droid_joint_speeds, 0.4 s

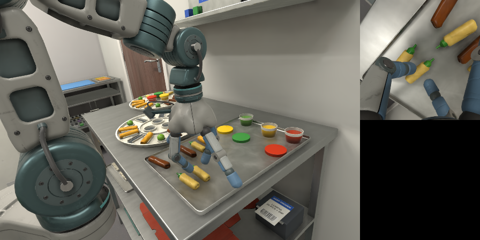R joints 50 -50 -9 131 0 58 1, 424 -128 41, 0 0 -100, 100 -1 0, 26, tips 0 -22 157, 124 0 138, 0 23 157, -124 0 138. Torso joints 469. Base. Camera 187 -472 320, 48 80 -37, 82 -56 -14

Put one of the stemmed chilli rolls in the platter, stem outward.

[0.02, 0.06, 0.06, -0.03, -0.09, -0.04, 0.05, 0.84, 0.000, 0.000, 0.000, 0.000, 0.000, 0.000, 0.000, 0.000, 0.000, 0.000, 0.000, 0.000, 0.000, 0.000, 0.000, 0.000]
